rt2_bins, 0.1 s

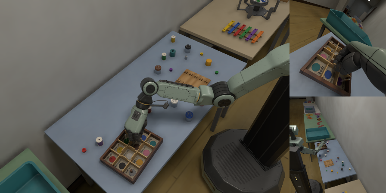R 740 -168 58, 4 3 -100, 85 52 5, 0, tips 19 46 148, 30 64 150, 8 64 149, -13 52 67. Base. Camera 916 355 1025, -25 -59 -77, -90 43 -4

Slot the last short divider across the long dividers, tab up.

0 128 127 127 128 128 128 255 128 128 128 128 128 128 128 128 128 128 128 128 128 128 128
